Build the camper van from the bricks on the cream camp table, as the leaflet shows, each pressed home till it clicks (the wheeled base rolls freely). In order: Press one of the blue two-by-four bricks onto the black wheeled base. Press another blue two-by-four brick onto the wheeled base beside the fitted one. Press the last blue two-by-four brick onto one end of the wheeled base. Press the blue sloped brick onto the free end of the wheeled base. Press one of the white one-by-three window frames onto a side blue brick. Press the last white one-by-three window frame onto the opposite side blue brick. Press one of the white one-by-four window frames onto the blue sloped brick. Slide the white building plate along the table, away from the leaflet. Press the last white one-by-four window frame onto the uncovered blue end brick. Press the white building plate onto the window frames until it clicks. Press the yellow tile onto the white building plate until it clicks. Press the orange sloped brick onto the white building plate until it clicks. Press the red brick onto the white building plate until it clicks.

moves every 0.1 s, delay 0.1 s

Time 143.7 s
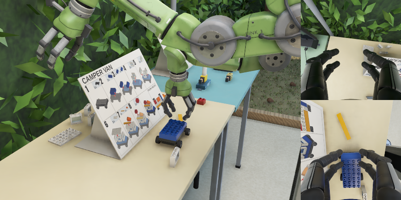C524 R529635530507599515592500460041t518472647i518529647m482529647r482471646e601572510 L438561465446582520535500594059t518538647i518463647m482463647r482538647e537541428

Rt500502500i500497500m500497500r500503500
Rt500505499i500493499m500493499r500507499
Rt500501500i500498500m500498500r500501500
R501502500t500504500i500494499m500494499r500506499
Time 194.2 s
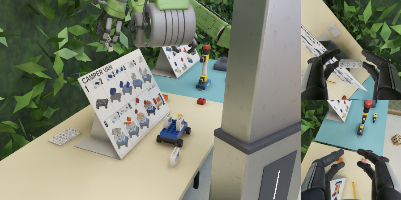C524 R538591601510582556598500482032t518476647i518524647m482524647r482476646e585563515 L460568553461592509470478593052t518534646i518466646m482463647r482537647e501546483

L522502490499518504500r500468491e510506476
L523504489498518503500m500532491
L523505490498518503500m500533491
L522507490498518503500r500467491
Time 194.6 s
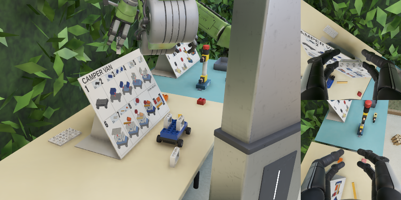C524 R538591601510582556598500482032t518476647i518524647m482524647r482476646e585563515 L470569549460590518498479598052t518534646i518466646m482463647r482537647e506549472

L521507490498518504500
L521508490498518503500m500534490r500466490
L522509490498518503500
L522510490497518503500r500465490
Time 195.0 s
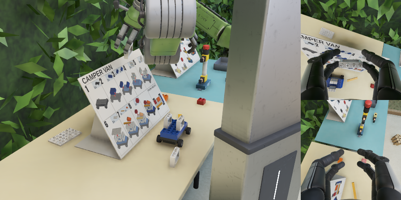C524 R538591601510582556598500482032t518476647i518524647m482524647r482476646e585563515 L479573545461588527526482595052t518534646i518466646m482463647r482537647e509553461

L521511490497518503500m500535490
L521511490497518502500e500507480
Re499501500 L521512490497518502500m500536489r500464489e499508481
L521512491497519502500
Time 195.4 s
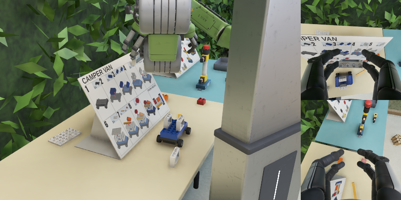C524 R538591601510582556598500482032t518476647i518524647m482524647r482476646e584563516 L489578541465587534552488585052t518534646i518466646m482463647r482537647e509555452

L521512491497519502500m500537489r500463489
L521513491497518502500
L521514492497518502500r500463488
L520514492497518501500m500538488r500462488
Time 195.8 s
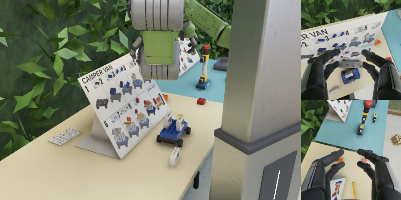C524 R538591601510582556598500482032t518476647i518524647m482524647r482476646e584563516 L498583538472588539573494568052t518534646i518466646m482463647r482537647e508557444

L520514493497519501500
L520515493496519501500
L520515493497518501500m500539487r500461487
L520516493497518500500
